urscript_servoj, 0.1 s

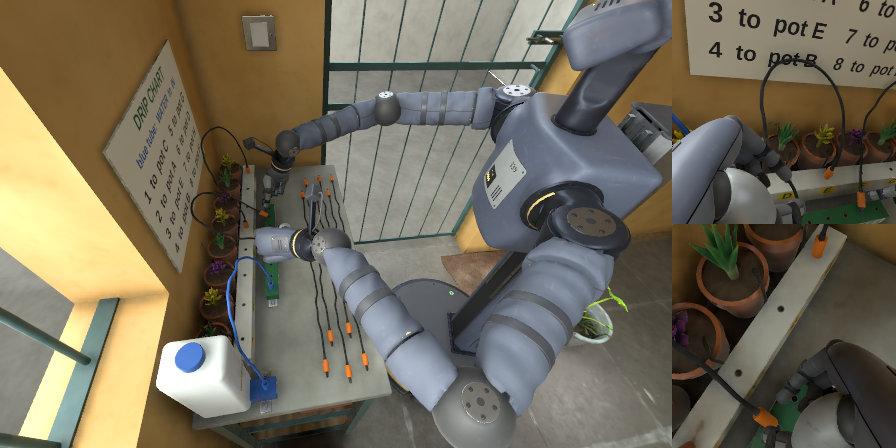R joints 78 12 -88 49 71 -66 115, 723 -56 67, 11 62 -78, 40 -75 -53, 12, tips 15 27 124, 15 66 125, 6 43 74, -10 40 66, -21 39 59. L joints 77 56 -86 108 41 -37 111, 627 147 196, 27 -71 -65, -94 -35 0, 9, tips 15 -30 125, 15 -65 126, 6 -44 75, -10 -40 66, -21 -39 60. Torso joints 660. Base. Camera 445 585 751, 5 -66 -75, -99 -14 6
servoj([1.3692, 0.2038, -1.5420, 0.8503, 1.2472, -1.1443, 2.0155]) # right
rq_move(223) # right
set_thumb([0.015, 0.027, 0.124]) # right
set_index([0.015, 0.066, 0.125]) # right
set_middle([0.006, 0.043, 0.074]) # right
set_ring([-0.010, 0.040, 0.066]) # right
set_little([-0.021, 0.039, 0.059]) # right
servoj([1.3408, 0.9776, -1.4939, 1.8776, 0.7143, -0.6503, 1.9447]) # left
rq_move(230) # left
set_thumb([0.015, -0.030, 0.125]) # left
set_index([0.015, -0.065, 0.126]) # left
set_middle([0.006, -0.044, 0.075]) # left
set_ring([-0.010, -0.040, 0.066]) # left
set_little([-0.021, -0.039, 0.060]) # left
set_torso([0.660])
set_base([0.000, 0.000, 0.0000])

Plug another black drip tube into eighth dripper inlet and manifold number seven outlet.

servoj([1.3661, 0.1909, -1.5407, 0.8281, 1.2470, -1.1386, 2.0055]) # right
rq_move(233) # right
set_thumb([0.016, 0.032, 0.123]) # right
set_index([0.016, 0.062, 0.124]) # right
set_ring([-0.010, 0.040, 0.065]) # right
set_little([-0.022, 0.040, 0.059]) # right
servoj([1.3410, 0.9781, -1.4935, 1.8796, 0.7136, -0.6525, 1.9465]) # left
rq_move(229) # left
set_base([0.000, 0.000, 0.0001])
